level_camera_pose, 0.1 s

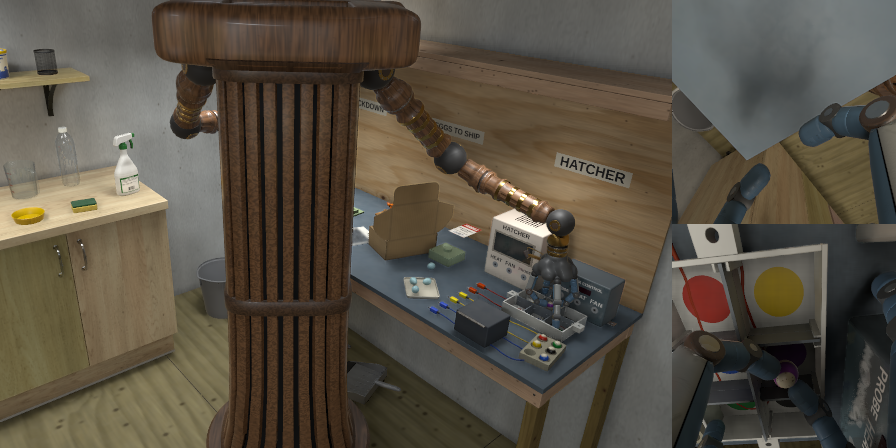R 717 982 1558, 5 99 -9, 98 -6 -19, 18, tips 0 -18 163, 115 0 177, 1 19 163, -115 0 177. L -255 839 2323, 1 100 0, 78 -1 -62, 46, tips 0 32 163, 144 0 159, 0 -33 163, -146 0 157. Base. Camera 1858, 1 42 91, 100 -3 0
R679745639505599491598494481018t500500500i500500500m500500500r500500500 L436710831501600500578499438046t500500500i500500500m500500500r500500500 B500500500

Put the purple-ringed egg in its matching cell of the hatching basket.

R679745639505599491598493481003t500502498m501496497 Li503500497r500500501
